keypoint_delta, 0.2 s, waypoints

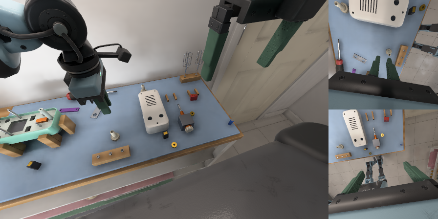R 127 124 194, 0 100 0, 95 0 33, 110. L -164 277 229, 0 100 0, 23 0 -97, 19. Base. Head -19 52. Camera 422, 0 79 62, 100 0 0

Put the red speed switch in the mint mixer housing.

R500500500 L500500500 B497466495
